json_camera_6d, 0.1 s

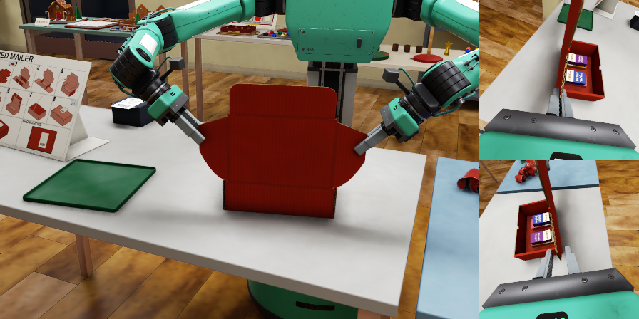R -88 -54 1096, 70 69 17, -17 40 -90, 25. L 260 -26 1049, -70 59 39, 16 -40 90, 2. Base. Camera 567, 0 -92 -39
{"right": {"position": [-0.088, -0.054, 1.096], "rotation": [0.693, -0.602, -0.398, -0.172, 0.397, -0.901], "gripper": 0.025}, "left": {"position": [0.260, -0.026, 1.049], "rotation": [-0.691, -0.698, -0.187, 0.160, -0.400, 0.902], "gripper": 0.002}, "base": [0.000, 0.000, 0.000]}

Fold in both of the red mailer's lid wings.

{"right": {"position": [-0.082, -0.049, 1.097], "rotation": [0.692, -0.602, -0.398, -0.173, 0.397, -0.901], "gripper": 0.000}, "left": {"position": [0.260, -0.025, 1.049], "rotation": [-0.692, -0.698, -0.187, 0.161, -0.401, 0.902], "gripper": 0.000}, "base": [0.000, 0.000, -0.001]}
